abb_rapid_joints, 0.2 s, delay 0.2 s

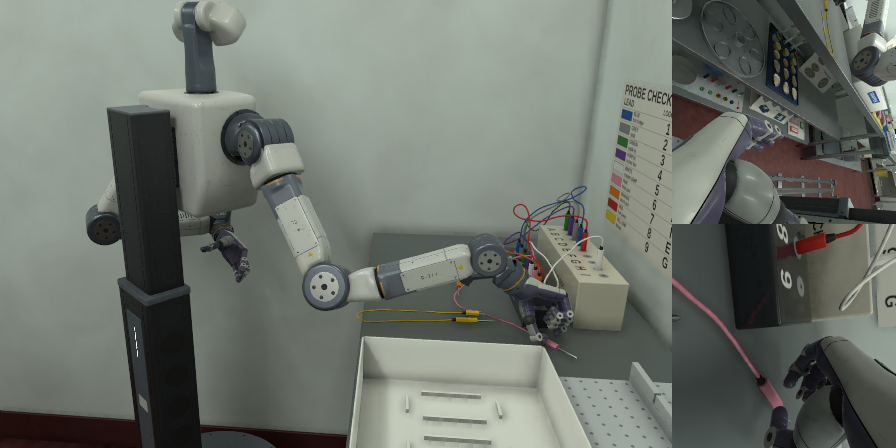R joints -3 35 51 84 23 -60 -48, 352 -784 16, -12 -55 -83, 98 -21 0, 11, tips 18 28 106, 18 65 108, 7 43 74, -10 40 66, -21 39 59. L joints -35 16 -11 125 79 -93 18, 98 27 15, -83 -56 -4, -51 73 46, 96, tips 15 12 123, 21 -106 124, 4 -106 125, -13 -107 122, -28 -104 102. Torso joints 770. Base. Camera -656 -1246 591, 64 70 -31, 74 -67 1
T_ROB_R: MoveAbsJ [-2.6,34.9,51.4,83.5,23.5,-60.4,-47.5], vmax, fine, tool0;
T_ROB_R: g_MoveTo 11.0;
T_ROB_R: Set_thumb [17.8,28.3,106.4];
T_ROB_R: Set_index [17.8,65.2,107.8];
T_ROB_R: Set_middle [6.6,43.3,74.0];
T_ROB_R: Set_ring [-9.7,40.2,65.5];
T_ROB_R: Set_little [-21.1,38.8,59.5];
T_ROB_L: MoveAbsJ [-34.5,16.2,-11.5,124.9,78.7,-92.7,17.8], vmax, fine, tool0;
T_ROB_L: g_MoveTo 96.0;
T_ROB_L: Set_thumb [15.0,12.0,123.1];
T_ROB_L: Set_index [21.1,-105.6,124.2];
T_ROB_L: Set_middle [4.0,-106.2,125.3];
T_ROB_L: Set_ring [-12.6,-106.9,121.5];
T_ROB_L: Set_little [-28.2,-104.4,102.2];
Set_torso [769.5];
Set_base [0.0,0.0,0.0];

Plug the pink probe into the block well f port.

T_ROB_R: MoveAbsJ [-2.7,34.0,51.0,81.7,23.3,-57.7,-48.1], vmax, fine, tool0;
T_ROB_R: g_MoveTo 11.5;
T_ROB_R: Set_thumb [18.3,28.0,107.1];
T_ROB_R: Set_index [17.8,65.1,107.9];
T_ROB_R: Set_middle [6.6,43.3,74.1];
T_ROB_R: Set_ring [-9.7,40.3,65.7];
T_ROB_R: Set_little [-20.9,38.6,58.9];
Set_base [0.1,0.0,0.0];
